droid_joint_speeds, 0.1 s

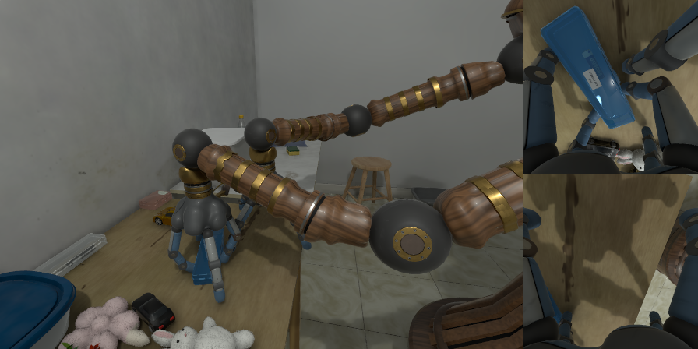R joints 15 67 -78 77 65 -100 -86, 731 -1 22, -5 -7 -100, -81 58 0, 195, tips 0 -137 159, 137 0 162, 0 137 162, -137 0 162. L joints 7 52 -24 62 19 -110 52, 849 174 21, 0 1 -100, -80 -60 0, 57, tips 0 38 178, 117 -1 176, 1 -38 177, -115 0 177. Torso joints 138. Camera 579 644 433, 24 -91 -35, -97 -24 -4

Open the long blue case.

[0.00, 0.00, 0.00, 0.00, 0.00, 0.00, 0.00, 0.00, 0.000, 0.000, 0.000, 0.000, 0.000, 0.000, 0.000, 0.000, 0.000, 0.000, 0.000, 0.000, 0.00, 0.00, 0.00, 0.00, 0.00, 0.00, 0.00, 0.78, 0.000, -0.050, -0.024, 0.024, -0.001, -0.009, -0.006, 0.066, -0.031, -0.017, 0.000, -0.003, 0.000]
